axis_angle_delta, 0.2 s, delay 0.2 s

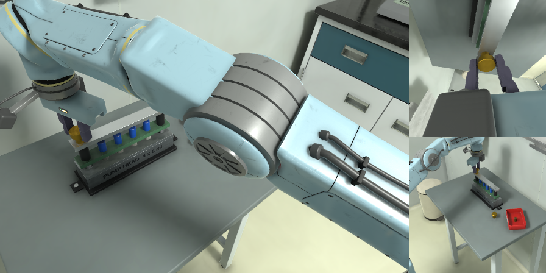R 737 241 147, 0 0 -100, -90 -43 0, 28. Camera 297 335 527, 50 -52 -69, -65 -75 8

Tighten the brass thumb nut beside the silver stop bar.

position: 0.1 -0.9 0.0; rotation: 0.01 0.00 -1.00 42.0; gripper: 1.9
